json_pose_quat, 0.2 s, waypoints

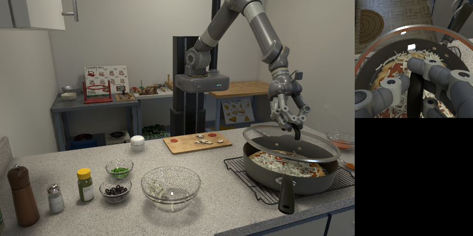R 792 66 1120, 61 -7 -79, -17 -98 -4, 14, tips 0 -17 175, 30 -1 174, 0 20 178, -30 3 176. Base. Camera 1430 -557 1415, -90 28 -33, 30 95 0
{"arm": {"position": [0.792, 0.066, 1.120], "rotation": [0.008, 0.941, -0.088, 0.326], "gripper": 0.014, "thumb": [0.000, -0.017, 0.175], "index": [0.030, -0.001, 0.174], "middle": [0.000, 0.020, 0.178], "ring": [-0.030, 0.003, 0.176]}, "base": [0.000, 0.000, 0.000]}

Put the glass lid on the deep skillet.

{"arm": {"position": [0.791, 0.066, 1.123], "rotation": [0.009, 0.941, -0.087, 0.325], "gripper": 0.000, "thumb": [0.000, -0.004, 0.170], "middle": [0.000, 0.002, 0.171], "ring": [-0.030, 0.000, 0.174]}}
